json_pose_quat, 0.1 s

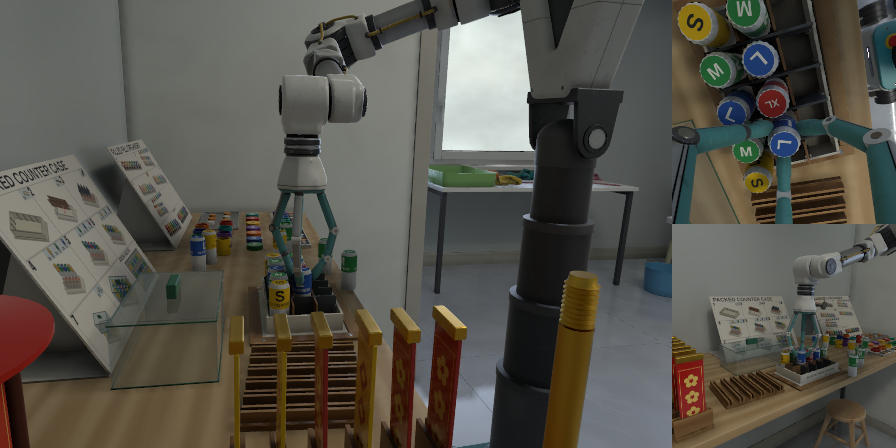R 472 -45 84, 0 3 -100, -66 75 2, 27, tips 0 -19 199, 17 10 199, -19 11 199. Base. Camera 619 742 349, -25 -95 -21, -97 25 2
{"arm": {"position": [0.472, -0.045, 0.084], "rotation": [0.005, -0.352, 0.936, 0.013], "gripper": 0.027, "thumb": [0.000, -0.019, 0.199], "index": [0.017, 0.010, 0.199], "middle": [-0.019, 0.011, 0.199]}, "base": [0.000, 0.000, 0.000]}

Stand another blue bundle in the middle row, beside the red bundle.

{"arm": {"position": [0.472, -0.045, 0.075], "rotation": [0.008, -0.352, 0.936, 0.014], "gripper": 0.012, "thumb": [0.000, -0.007, 0.195], "index": [0.001, 0.001, 0.193], "middle": [-0.003, 0.001, 0.193]}}
